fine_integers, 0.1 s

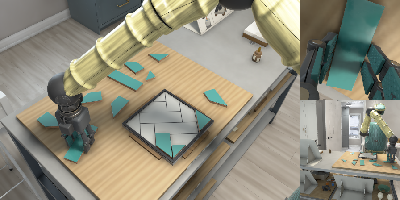R 752 165 903, -1 0 -100, -92 -39 1, 49. Base. Camera 244 398 1675, 45 -49 -74, -72 -69 2
75202,16458,90262,26142,-17278,-84,4939,0,0,0

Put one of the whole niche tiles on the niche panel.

75190,16460,90272,26142,-17278,-82,3446,15,1,-1
